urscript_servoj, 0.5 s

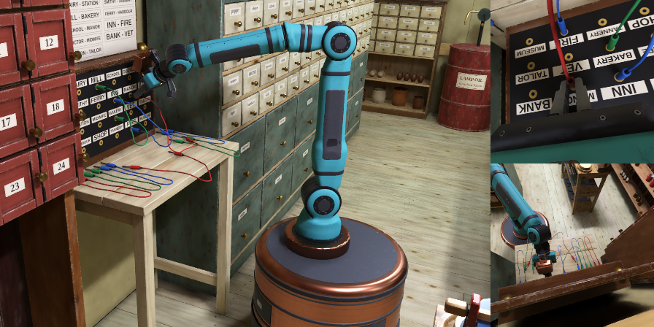R joints -25 -5 108 -36 36 48, 719 229 208, 76 -2 -65, 2 100 0, 12. Camera -354 1794 678, 35 -86 -36, -92 -39 4
servoj([-0.4446, -0.0853, 1.8871, -0.6307, 0.6222, 0.8443])
rq_move(226)

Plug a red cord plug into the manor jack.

servoj([-0.4248, -0.0488, 1.8528, -0.6192, 0.6082, 0.8235])
rq_move(255)
